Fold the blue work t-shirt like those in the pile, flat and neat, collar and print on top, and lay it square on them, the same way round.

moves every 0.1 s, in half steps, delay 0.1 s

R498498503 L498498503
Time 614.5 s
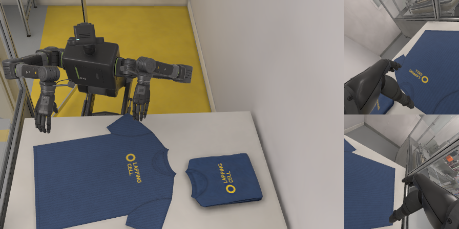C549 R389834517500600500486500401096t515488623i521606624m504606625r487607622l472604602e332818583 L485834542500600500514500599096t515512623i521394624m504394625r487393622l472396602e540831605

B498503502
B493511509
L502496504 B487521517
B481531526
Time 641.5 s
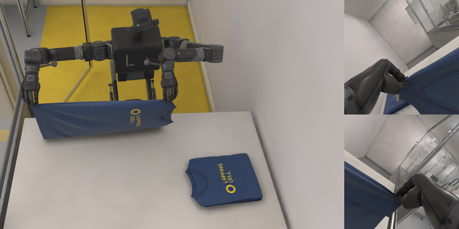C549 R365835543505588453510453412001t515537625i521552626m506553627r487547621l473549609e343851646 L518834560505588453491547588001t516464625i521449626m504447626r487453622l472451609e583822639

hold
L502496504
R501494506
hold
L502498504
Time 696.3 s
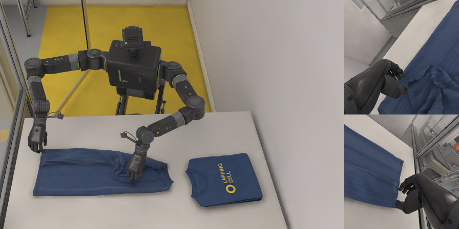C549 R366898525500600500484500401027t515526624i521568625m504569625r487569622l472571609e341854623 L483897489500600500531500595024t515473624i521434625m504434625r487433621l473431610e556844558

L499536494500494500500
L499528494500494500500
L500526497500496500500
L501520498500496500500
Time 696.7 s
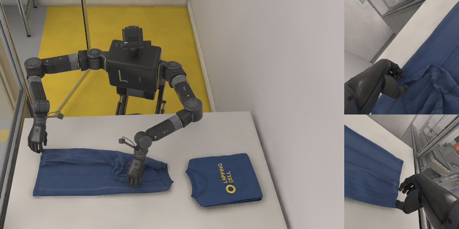C549 R366898525500600499484500401027t515526624i521568625m504569625r487569622l472571609e341854623 L483904487500600500526500597024t515473624i521434625m504434625r487433621l473431610e554847557

L503514500
L502506501
hold
hold
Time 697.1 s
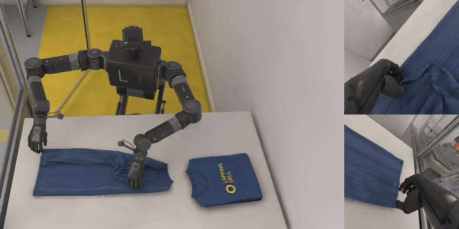C549 R366898525500600500484500401027t515526624i521568625m504569625r487569622l472571609e341854623 L482908487500600501524499597024t515473624i521434625m504434625r487433621l473431610e553849556

hold
Lt500499500i500501500m500501500l500502500
Lt500495500i500505500m500505500r500505500l500505500
Ll500505500
Lt500495500i500505500m500505500r500505500l500506500
Lt500495500i500505500m500505500r500505500l500506500
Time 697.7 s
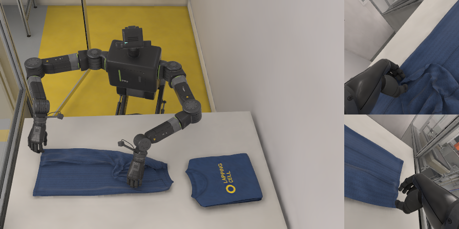C549 R366898525500600500484500401027t515526624i521568625m504569625r487569622l472571609e341854623 L482908487500600501524499597016t515469624i521438625m504438625r487437621l472436610e553849556

Li500505500m500505500r500505500l500506500
Lt500495500i500505500m500505500r500505500l500506500
Lt500495500i500505500m500505500r500505500l500506500
Lt500495500i500506500m500505500r500505500l500506500
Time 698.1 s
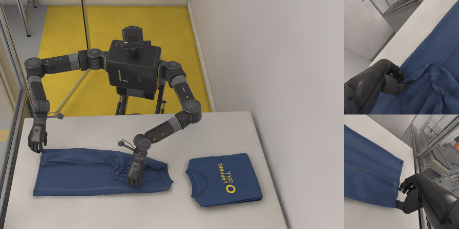C549 R366898525500600500484500401027t515526624i521568625m504569625r487569622l472571609e341854623 L482908487500600501524499597005t515464625i521444626m504444625r487443621l472443610e553849556

Lt500495500i500506500m500505500r500505500l500506499
Lt500493500i500507499m500506500r500505500
Lt500492499i500507498m500506499r500505500
Lt501487496i499509497m500504498r500504500
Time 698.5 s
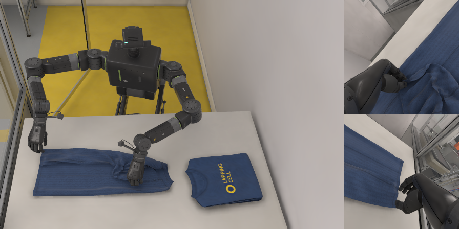C549 R366898525500600500484500401027t515526624i521568625m504569625r487569622l472571609e341854623 L482908487500600501524499597000t515462626i521448626m504448626r487449622l472451609e553849556

Lt502474489i498516494m501507496
Lt504462481i497522490m501511494
Lt505461480m501511494
Lt505463481i495521490
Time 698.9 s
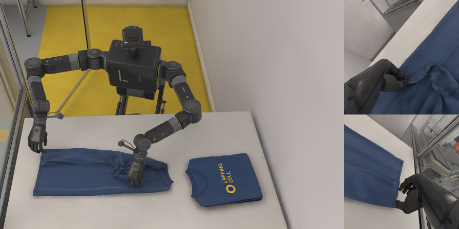C549 R366898525500600500484500401027t515526624i521568625m504569625r487569622l472571609e341854623 L482908487500600501524499597000t514460625i523450626m503449626r487453622l472451609e553849556

Lt506463481
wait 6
L502494504
L503488507498498499500
L505480511
L504476515499496502500
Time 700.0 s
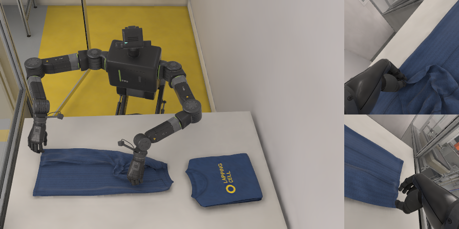C549 R366898525500600500484500401027t515526624i521568625m504569625r487569622l472571609e341854623 L482907487500600500524500597000t513460625i522450626m501450626r487453622l472451609e553848556

L504470518
L505464521500496500500
L505460524500496500500
L506460526500494500500
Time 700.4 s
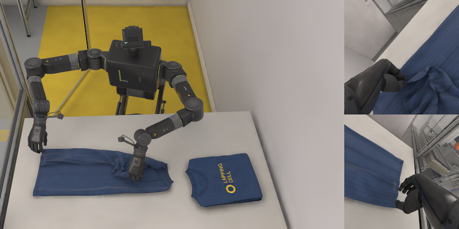C549 R366898525500600500484500401027t515526624i521568625m504569625r487569622l472571609e341854623 L483902490500600500521500598000t513460625i522450626m501450626r487453622l472451609e555846557

L508460526e511474508
L507458525500496500500
L507458525500494500500
L504458525
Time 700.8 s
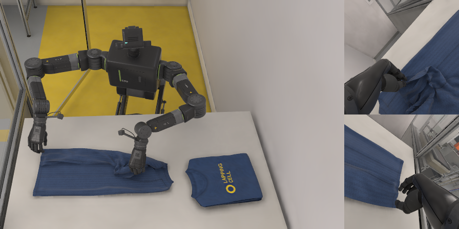C549 R366898525500600500484500401027t515526624i521568625m504569625r487569622l472571609e341854623 L484894495500600499518501598000t513460625i522450626m501450626r487453622l472451609e558841559

L505466521501496498500
L504476515
L503488510500498500500
L502494504
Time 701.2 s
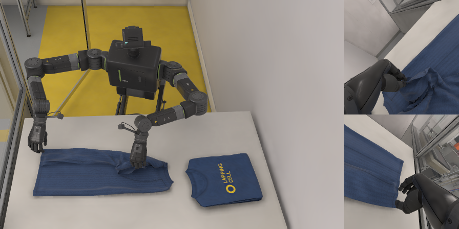C549 R366898525500600499484500401027t515526624i521568625m504569625r487569622l472571609e341854623 L485888499500600500515500599000t513460625i522450626m501450626r487453622l472451609e559838560

hold
hold
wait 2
L504490505
L503480510
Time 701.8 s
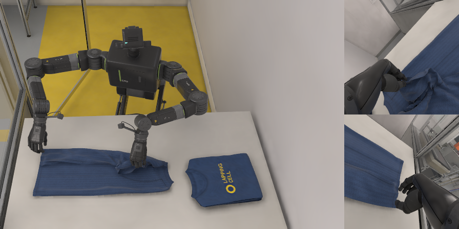C549 R366898525500600500484500401027t515526624i521568625m504569625r487569622l472571609e341854623 L485887499500600499515501599000t513460625i522450626m501450626r487453622l472451609e559837561

L504468515502498501500
L505458521503498500500
L506448526503498500500e505470511
L505440534503498500500
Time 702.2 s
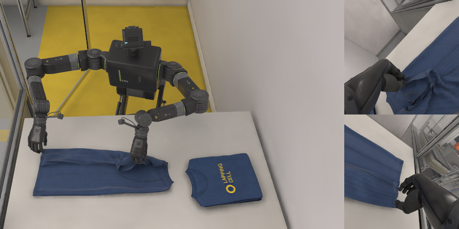C549 R366898525500600500484500401027t515526624i521568625m504569625r487569622l472571609e341854623 L485881502500600500514499599000t513460625i522450626m501450626r487453622l472451609e560835561

L506438539503496500500
L507438542504496501500
L507442545504496501500
L509446546506496499500
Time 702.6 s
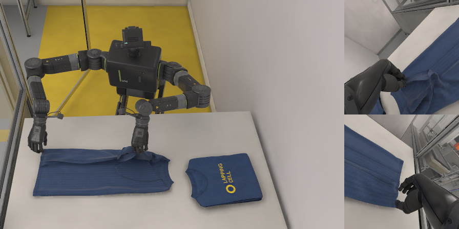C549 R366898525500600500484500401027t515526624i521568625m504569625r487569622l472571609e341854623 L486869510500600503512497599000t513460625i522450626m501450626r487453622l472451609e562829564

L508456547504496498500
L506462549504496498500
L506470549503496500500e509480514
L508476550504496501500e511480515
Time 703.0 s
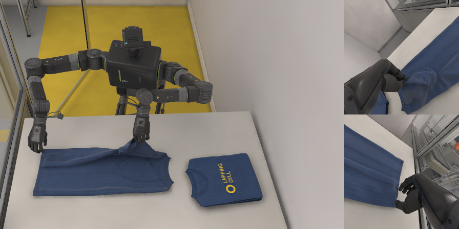C549 R366898525500600500484500401027t515526624i521568625m504569625r487569622l472571609e341854623 L487860519501600505509495599000t513460625i522450626m501450626r487453622l472451609e563824567

L508486553504498501500
L508494553506498499500
L505498555506500499500
L503498557507500500500
